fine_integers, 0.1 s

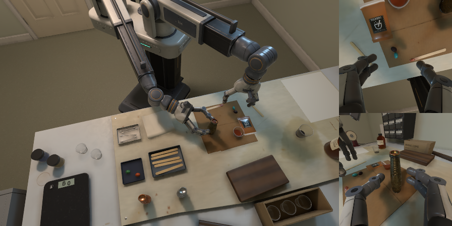R 383 600 60, -10 97 -22, 99 11 1, 47, tips 0 -32 146, 12 32 146, -12 32 146. L 220 664 66, 0 -1 -100, 44 -90 1, 86, tips 0 56 146, 12 -48 147, -12 -47 146. Camera 733 647 728, -41 -28 -87, -52 85 -3
38347,59999,5989,-12779,-14266,-10326,4700,0,-3239,14582,1151,3173,14638,-1151,3170,14646,21951,66362,6580,30477,7127,34,8609,0,5562,14595,1152,-4819,14662,-1151,-4696,14638

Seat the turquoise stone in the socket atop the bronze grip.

38236,61090,5684,-12771,-14269,-10331,4746,0,-3292,14601,1152,3073,14593,-1151,3192,14654,22009,66457,6328,30483,7336,118,6798,0,4760,14596,1152,-3623,13650,-1152,-3427,13412
